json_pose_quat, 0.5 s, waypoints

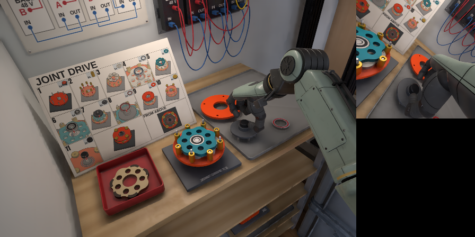R 545 -121 51, 3 0 -100, 100 1 3, 26, tips 22 25 128, 22 88 130, 8 52 89, -14 48 80. Base. Camera 155 265 504, 72 -31 -62, -48 -87 -11
{"arm": {"position": [0.545, -0.121, 0.051], "rotation": [0.011, 0.702, 0.712, 0.009], "gripper": 0.026, "thumb": [0.022, 0.025, 0.128], "index": [0.022, 0.088, 0.130], "middle": [0.008, 0.052, 0.089], "ring": [-0.014, 0.048, 0.080]}, "base": [0.000, 0.000, 0.000]}

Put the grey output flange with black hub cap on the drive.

{"arm": {"position": [0.546, -0.121, 0.029], "rotation": [0.013, 0.702, 0.712, 0.010], "gripper": 0.019, "thumb": [0.022, 0.030, 0.128], "index": [0.022, 0.083, 0.130], "middle": [0.008, 0.052, 0.090], "ring": [-0.013, 0.048, 0.080]}}
